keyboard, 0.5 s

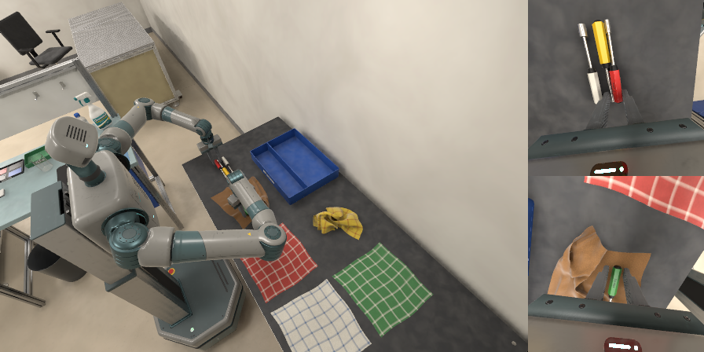R -237 1134 716, 0 100 0, -74 0 -67, 34. L -434 1133 1079, 0 100 0, -86 0 -51, 29. Base. Camera 1150, -10 77 63, 99 13 0

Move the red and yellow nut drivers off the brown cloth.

R> x6 L> w1 z10
